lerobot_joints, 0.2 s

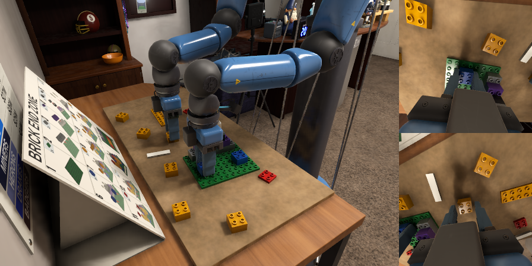R joints -25 23 70 0 -93 38, 529 -3 42, 0 0 -100, -22 -98 0, 43. L joints -5 15 82 0 -96 -3, 527 180 37, 0 0 -100, -13 -99 0, 30. Torso joints 740. Base. Camera 776 605 446, -41 -74 -54, -86 51 -4
{"right_j1.pos": -25.4, "right_j2.pos": 23.2, "right_j3.pos": 70.0, "right_j4.pos": -0.1, "right_j5.pos": -93.1, "right_j6.pos": 37.9, "right_grip.pos": 46, "left_j1.pos": -4.6, "left_j2.pos": 14.7, "left_j3.pos": 81.7, "left_j4.pos": -0.2, "left_j5.pos": -96.2, "left_j6.pos": -2.7, "left_grip.pos": 32, "t1.pos": 739.8, "forward.pos": 0.0, "left.pos": 0.0, "turn_left.pos": 0.0}

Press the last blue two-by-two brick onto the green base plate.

{"right_j1.pos": -25.4, "right_j2.pos": 23.2, "right_j3.pos": 68.3, "right_j4.pos": -0.1, "right_j5.pos": -91.4, "right_j6.pos": 37.8, "right_grip.pos": 46, "left_j1.pos": -4.6, "left_j2.pos": 14.7, "left_j3.pos": 81.5, "left_j4.pos": -0.1, "left_j5.pos": -96.4, "left_j6.pos": -2.8, "left_grip.pos": 0, "t1.pos": 740.1, "forward.pos": 0.1, "left.pos": 0.0, "turn_left.pos": 0.0}
